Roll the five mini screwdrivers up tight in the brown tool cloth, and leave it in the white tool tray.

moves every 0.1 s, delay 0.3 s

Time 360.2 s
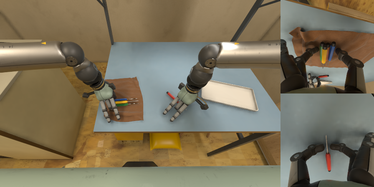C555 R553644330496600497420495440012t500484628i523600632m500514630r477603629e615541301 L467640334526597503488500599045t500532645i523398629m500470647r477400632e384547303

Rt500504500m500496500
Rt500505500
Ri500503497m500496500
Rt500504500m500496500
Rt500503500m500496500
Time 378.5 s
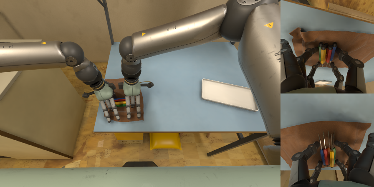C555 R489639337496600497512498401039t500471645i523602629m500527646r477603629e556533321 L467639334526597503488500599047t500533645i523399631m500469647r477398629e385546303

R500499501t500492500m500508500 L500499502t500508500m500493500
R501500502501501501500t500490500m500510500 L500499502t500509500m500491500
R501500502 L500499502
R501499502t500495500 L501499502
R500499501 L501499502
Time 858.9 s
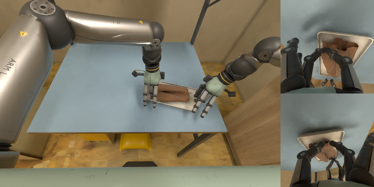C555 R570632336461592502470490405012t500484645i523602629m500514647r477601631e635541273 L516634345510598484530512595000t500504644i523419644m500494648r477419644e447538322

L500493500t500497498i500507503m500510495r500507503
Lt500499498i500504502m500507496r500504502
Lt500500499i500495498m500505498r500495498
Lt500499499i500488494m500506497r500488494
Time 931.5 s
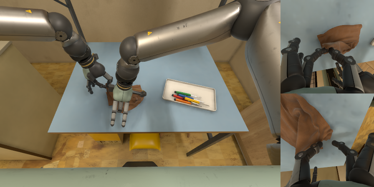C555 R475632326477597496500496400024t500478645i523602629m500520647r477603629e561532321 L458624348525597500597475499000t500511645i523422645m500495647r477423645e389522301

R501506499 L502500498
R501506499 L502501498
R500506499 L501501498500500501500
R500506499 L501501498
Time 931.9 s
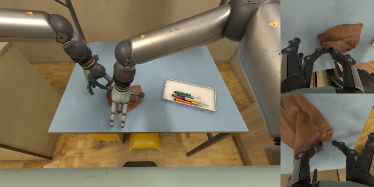C555 R474635326479598496499496400024t500478645i523602629m500520647r477603629e557532321 L458625347525597499597475499000t500511645i523422645m500495647r477423645e389523301

R501505499 L502500498
L502500498
R501500499
hold
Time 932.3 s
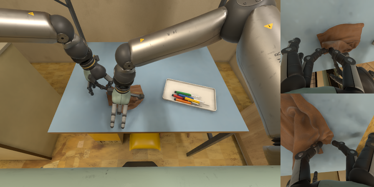C555 R474638326480598497499496400024t500478645i523602629m500520647r477603629e556534321 L458625347524597499597476499000t500511645i523422645m500495647r477423645e390523301

hold
R501500499
R501501499
R501502499
R500502499
Rt500499500
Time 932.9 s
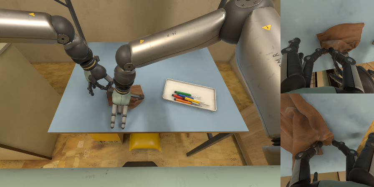C555 R474638326479598497499496400024t500478645i523602629m500520647r477603629e556535321 L458626346524597499597476499000t500511645i523422645m500495647r477423645e390523301

R501502498
Rt500499500
hold
Rt500499500
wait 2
Rt500503500m500496500
R501502499t500504501m500494500
hold
Rt500504501m500494500
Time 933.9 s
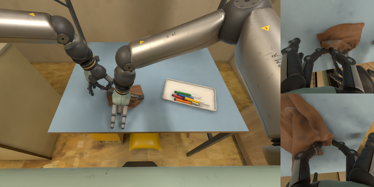C555 R474639326479598497499497400024t500478645i523602629m500520647r477603629e556535322 L458626346524597499597476499000t500511645i523422645m500495647r477423645e390523302

Rt500505500m500494500
Rt500506500m500494500
R501502497t500506500m500494500
R501502497t500506500m500494500
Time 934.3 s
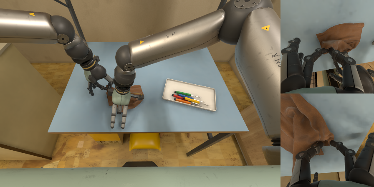C555 R474639326479598497499497400016t500481645i523602629m500515647r477603629e556535322 L458626346524597499597476499000t500511645i523422645m500495647r477423645e390523302

Rt500506500m500494500
Rt500506500m500494500
Rt500506499m500493499
Rt500511496i500498502m500484492r500497502
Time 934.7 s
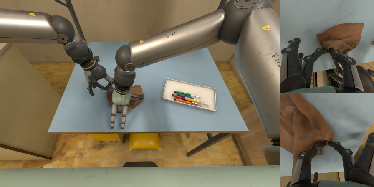C555 R474639326479598497499497400005t500485645i523602629m500508647r477603629e556535322 L458626346524597499597476499000t500511645i523422645m500495647r477423645e390523301

Rt500521489i500494505m500469480r500494505
Rt500529483m500459469r500494505
Ri500494505m500460470r500494505
Ri500494505r500494505
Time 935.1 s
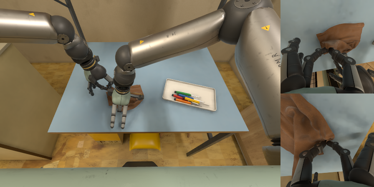C555 R474639326479598497499497400000t500488646i523602630m500505648r477601630e556535322 L458626346524597499597476499000t500511645i523422645m500495647r477423645e390523302

Ri500494505r500493505
Rt500526485i500493505r500493504
Rr500493504
Rr500493504
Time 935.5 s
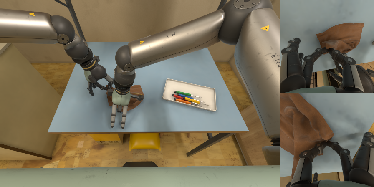C555 R474639326479598497499497400000t500490644i523595636m500504647r477594636e556535322 L458626346524597499597476499000t500511645i523422645m500495647r477423645e390523301

R501499499t500522487i500498501r500493504
R502497499i500498501r500493504
R502496499i500497502r500493503
R502494498i500496502
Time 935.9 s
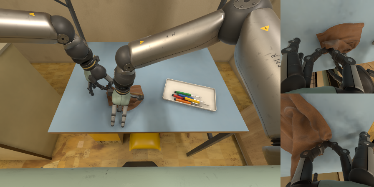C555 R474639326479598497499497400000t500494643i523589640m500503647r477586641e556535322 L458626346524597499597476499000t500511645i523422645m500495647r477423645e390523302

R503492498
R505491498500500501500i500499501r500499501
R506490498500500502500i500498501
R508489499500500502500
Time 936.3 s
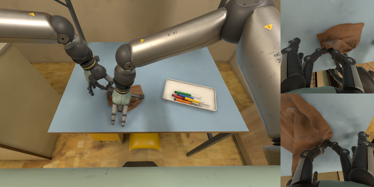C555 R475637325479598497499496400000t500494643i523585642m500503647r477578644e556534321 L458626346524597499597476499000t500511645i523422645m500495647r477423645e390523301

R509489498500500502500i500501499
R509490498i500500499m500463471
R508491498500500501500i500499500
Rt500520488i500496502m500465473r500498501
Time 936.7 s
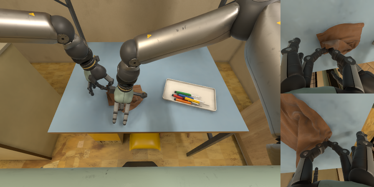C555 R477634325477597497499496400000t500494643i523583644m500503647r477578645e561532321 L458625346524597499597476499000t500511645i523422645m500495647r477423645e390523301

Rt500514492i500493503m500473481r500494502
Rt500508495i500493503m500482488r500493503
Rt500501498i500493503m500491494r500493503
R501499498t500498499i500497502m500495496r500497501
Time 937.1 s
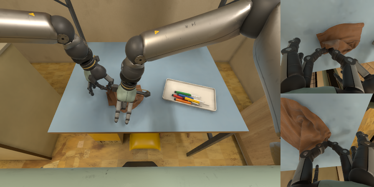C555 R479630325476597497499497400000t500494643i523581644m500504647r477577646e565530320 L458625346524597499597476499000t500511645i523422645m500495647r477423645e390523301

R500497499t500491501i500508496m500504499r500510496
R500496499t500483502i500519490m500517501r500525486
R500496499t500480502i500519489m500523502r500523487
R499496499m500519501r500516490
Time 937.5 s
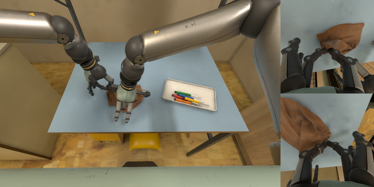C555 R479630325476597497499496400000t500491642i523575647m500505646r477570648e565530320 L458626346524597499597476499000t500511645i523422645m500495647r477423645e390523301

R499495499t500491500i500511492m500510500r500512491
R500496499500501501500t500497500i500510492
R500496499m500500499r500507495
R500496499500500500500t500501501m500499500r500504497
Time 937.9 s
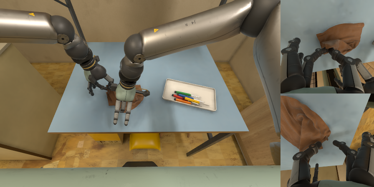C555 R479629325476597497499496400033t500474644i523594636m500525648r477594636e565529320 L458626346524597499597476499000t500511645i523422645m500495647r477423645e390523301

R499495499m500499500
R499496499m500499500
Rt500501500
Rt500501500
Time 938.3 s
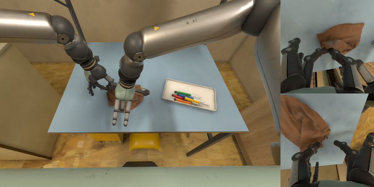C555 R478627325476597497499496400036t500472645i523601630m500526647r477602629e565529320 L458626346524597499597476499000t500511645i523422645m500495647r477423645e390523301

Rt500502500m500499500
hold
R500500500500499500500t500503500m500497500 L499499499
R497502501500495501500t500505500m500494500 L496499497
R495504502500492502500t500508500m500490500 L494499496501500500500e491507496
R495505503500491502500t500510500m500494500 L493498496e490510496
R496505503500491501500t500505500m500494500 L492499496e492508496
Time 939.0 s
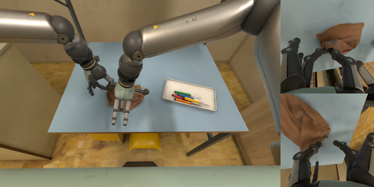C555 R478627325476597497499496400032t500475645i523601630m500524647r477603629e564528320 L458626346524597499597476499000t500511645i523422645m500495647r477423645e390523301

R497506503500491501500t500505500m500495500 L493499496
R497506502500493502500t500504498i500501499m500491497r500499501 L493499496
R497505501500496501500t500501500m500498500r500500499 L493498496
R499506500500498500500t500502500m500497499r500499500 L494499496
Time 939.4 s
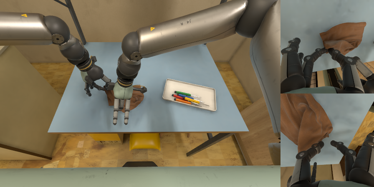C555 R475629326474596493512496401016t500483645i523601630m500516647r477603629e563530320 L455625345524597500597476499000t500511645i523422645m500495647r477423645e386526299

R499506500t500507498i500499501m500490496r500497503
R500507500t500501500i500502498m500501500r500501499
R501507500m500503501
R501507499
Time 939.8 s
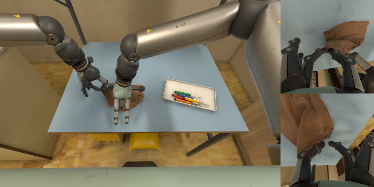C555 R474632327474596491520496402008t500485644i523601631m500511646r477601630e561532321 L452625344524597500597476499000t500511645i523422645m500495647r477423645e383526297

R501507499t500498501
R500507499r500502498
R500507499e498503501
R501506499r500502498e497500500
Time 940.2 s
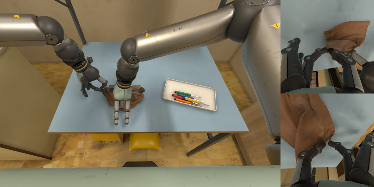C555 R474635327474596491520496402006t500487644i523601631m500511646r477599632e560534321 L452625344524597500597476499000t500511645i523422645m500495647r477423645e383526297

Re498500500
hold
Rr500502498
hold
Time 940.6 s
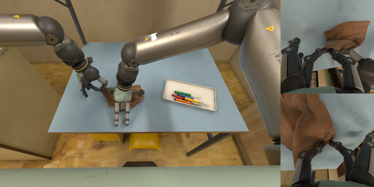C555 R474638328474596491520496402008t500486645i523601631m500512646r477598634e559535322 L452625344524597500597476499000t500511645i523422645m500495647r477423645e383526297

Rr500503497
hold
Rr500505496
L502498499
hold
Rr500504497
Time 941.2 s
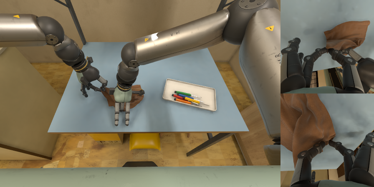C555 R474638327474596491520496402008t500486645i523601631m500512646r477595636e559535322 L452625344524597500597476499000t500511645i523422645m500495647r477423645e383526297

Rr500504496
hold
hold
R500501499
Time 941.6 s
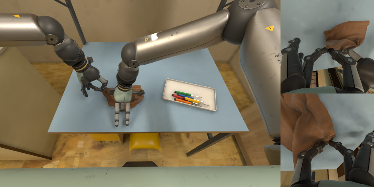C555 R474638327474596491520496402008t500486645i523601631m500512646r477600632e559535322 L452625344524597500597476499000t500511645i523422645m500495647r477423645e383526297

hold
R501501499
R501501497
R501501494
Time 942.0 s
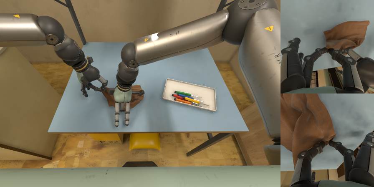C555 R474639328474596491520496402008t500486645i523601631m500512646r477602629e559535322 L452625344524597500597476499000t500511645i523422645m500495647r477423645e383526297

R501501493
R502501493
R502501492
R502501492
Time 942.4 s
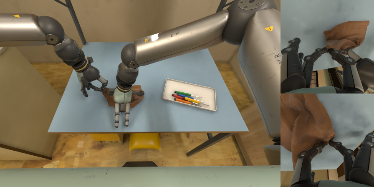C555 R473639327474596491520496402009t500486645i523601631m500512646r477602629e559535322 L452625344524597500597476499000t500511645i523422645m500495647r477423645e383526297

R502501492
R503501492t500501500
R503501492
R502501492500500500500t500502500
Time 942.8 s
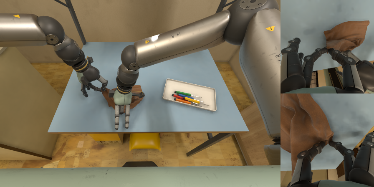C555 R474639324474596491520497402009t500485645i523601631m500512646r477602629e559535322 L452625344524597500597476499000t500511645i523422645m500495647r477423645e383526297

R502502492 L500499499
R503501492t500503500
R503501493
hold
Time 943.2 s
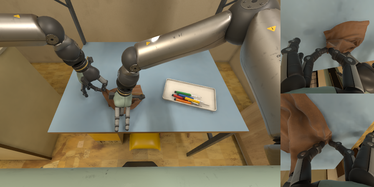C555 R474639322473596492520497402010t500484645i523601631m500512646r477602629e560535322 L452625344524597500597476499000t500511645i523422645m500495647r477423645e383526297

Rt500504499
hold
R501499499500500500500
R501498499
R502497498
R502494498499500500500t500502499
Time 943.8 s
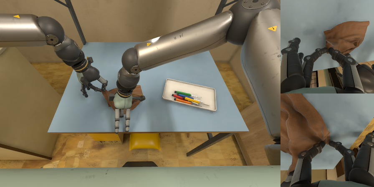C555 R474639320473596492520497402009t500485646i523601631m500512646r477602629e560535322 L452625344524597500597476499000t500511645i523422645m500495647r477423645e383526297

R502492499
R501493499t500500499
Rt500498500
hold
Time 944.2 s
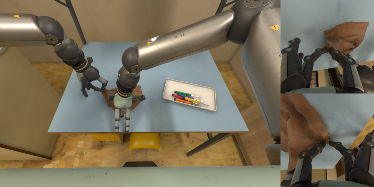C555 R474637320473596491520497402007t500488645i523601631m500512646r477602629e561535321 L452625344524597500597476499000t500511645i523422645m500495647r477423645e383526297

hold
R500498502501500500500t500496500m500503500 L501500498500500499500
R499496504t500493500m500506500 L501500497
R499496505t500490500m500509500 L501500497500500499500
R500498504t500489500m500511500 L501500497500500498500
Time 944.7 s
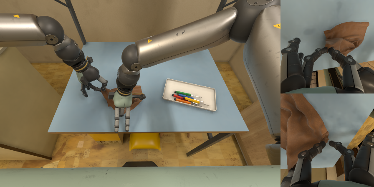C555 R474636320473596491520496402008t500487644i523601631m500512646r477602629e561534321 L452625344524597500597476499000t500511645i523422645m500495647r477423645e383526297

R501499504 L501500497
R501499504 L500500497500500499500
R500499504 L500500497500500499500
R500498504 L500501497500500499500
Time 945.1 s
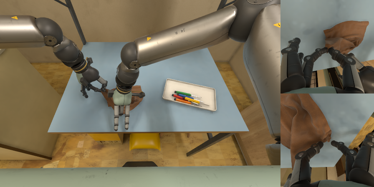C555 R474635322474596492520497402023t500479645i523601631m500520646r477602629e561533321 L452625343526597500597474499000t500511645i523422645m500495647r477423645e382527296

R500498504
R500498504500500500500
R501499502
hold
